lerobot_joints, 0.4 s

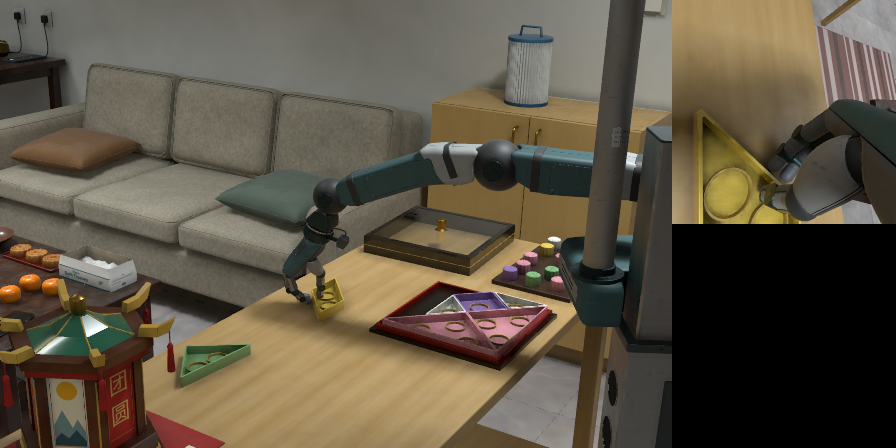R joints -72 80 33 47 -32, 292 687 23, 23 -31 -92, -13 93 -34, 14, tips 15 32 124, 21 61 125, 4 61 125. Torso joints 618. Base. Camera -1549 544 834, 94 5 -33, 6 -100 1
{"j1.pos": -71.7, "j2.pos": 80.3, "j3.pos": 32.7, "j4.pos": 47.5, "j5.pos": -31.5, "grip.pos": 14, "thumb_x.pos": 14.9, "thumb_y.pos": 32.5, "thumb_z.pos": 124.3, "index_x.pos": 21.2, "index_y.pos": 60.9, "index_z.pos": 125.4, "middle_x.pos": 4.4, "middle_y.pos": 61.2, "middle_z.pos": 125.3, "t1.pos": 617.9, "forward.pos": 0.0, "left.pos": 0.0, "turn_left.pos": 0.0}

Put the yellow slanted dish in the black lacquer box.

{"j1.pos": -71.7, "j2.pos": 80.3, "j3.pos": 32.8, "j4.pos": 47.4, "j5.pos": -31.5, "grip.pos": 3, "thumb_x.pos": 14.9, "thumb_y.pos": 37.5, "thumb_z.pos": 124.3, "index_x.pos": 21.2, "index_y.pos": 55.9, "index_z.pos": 125.4, "middle_x.pos": 4.4, "middle_y.pos": 56.2, "middle_z.pos": 125.3, "t1.pos": 617.9, "forward.pos": 0.0, "left.pos": 0.0, "turn_left.pos": 0.0}
